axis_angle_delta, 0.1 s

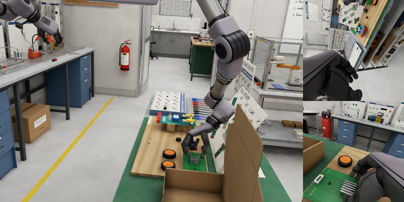R -55 -313 59, -40 14 -91, 27 96 3, 42, tips 15 18 124, 23 75 125, 5 76 125, -11 40 66, -27 38 59. L 399 310 431, 65 0 -76, 13 98 11, 24, tips 15 -27 124, 22 -66 125, 5 -67 125, -11 -40 66, -27 -38 59. Base. Camera -978 39 597, 94 -16 -31, -15 -99 6

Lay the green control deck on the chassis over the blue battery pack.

right position: -0.3 0.1 -1.3; rotation: -0.97 0.17 0.18 0.1; gripper: 4.2; thumb: 0.0 0.0 0.0; index: 0.0 0.0 0.0; middle: 0.0 0.0 0.0; ring: 0.0 -0.1 -0.1; little: 0.0 0.0 0.0
left position: 0.0 0.0 0.0; gripper: 2.5; thumb: 0.0 0.0 0.0; index: 0.0 0.0 0.0; middle: 0.0 -0.1 0.0; ring: 0.0 0.0 0.0; little: 0.0 0.0 0.0
base: 0.0 0.0 0.0
